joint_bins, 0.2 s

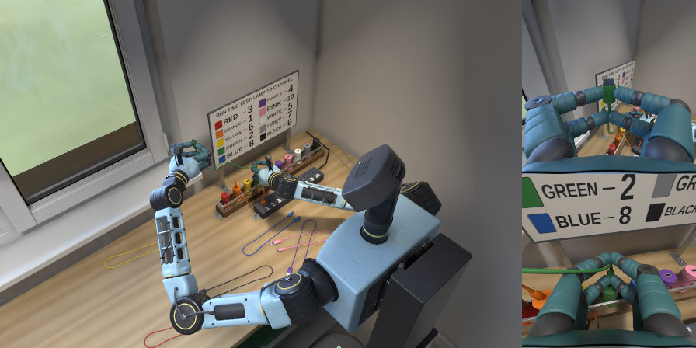R joints 35 16 -46 90 -22 -63 154, 671 -124 130, 93 -15 -34, -17 -99 -2, 0, tips 18 -4 132, 19 7 133, -19 7 131, -19 -4 131. L joints 55 47 -27 95 109 -43 56, 613 152 436, 57 -82 0, -82 -57 0, 10, tips 19 13 108, 19 -13 108, -19 -6 109, -19 7 109. Torso joints 677. Base. Camera -286 624 1294, 56 -44 -70, -64 -77 -2

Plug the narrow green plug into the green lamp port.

128 128 130 132 130 125 125 0 128 128 128 128 128 128 128 128 128 128 128 128 128 128 128 128 128 128 128 0 128 128 128 128 128 128 128 128 128 128 128 128 128 128 128 128
